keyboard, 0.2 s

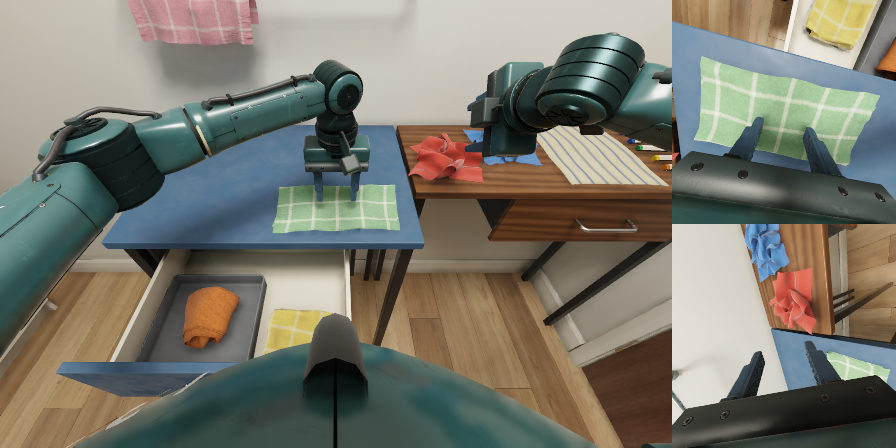R 233 239 432, 0 64 77, 0 77 -64, 56. L 2 377 420, 1 100 1, -100 1 -1, 56. Base. Head 0 48. Camera 593, 0 74 67, 100 0 0

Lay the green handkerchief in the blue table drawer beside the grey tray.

L> a1 f6 w1
